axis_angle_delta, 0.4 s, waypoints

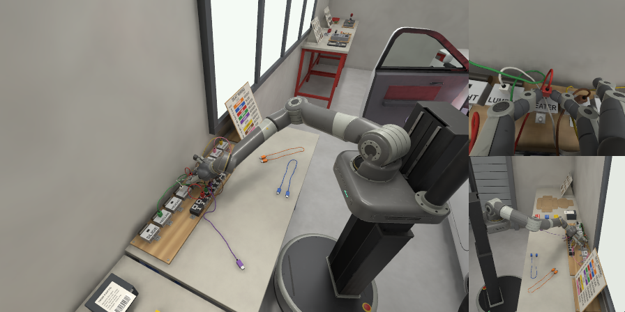R 786 -213 85, 69 -34 -64, -34 -93 12, 13, tips 0 -20 176, 30 95 177, 0 16 178, -30 95 176. Base. Camera 528 639 951, 4 -76 -65, -100 -4 -1

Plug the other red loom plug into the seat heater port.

position: 0.1 -0.1 0.4; rotation: 0.27 0.79 0.55 1.0; gripper: 0.0; thumb: 0.0 0.7 -0.2; index: 0.0 0.0 0.0; middle: 0.0 -1.0 -0.3; ring: 0.0 0.0 0.0
base: 0.0 0.0 0.0
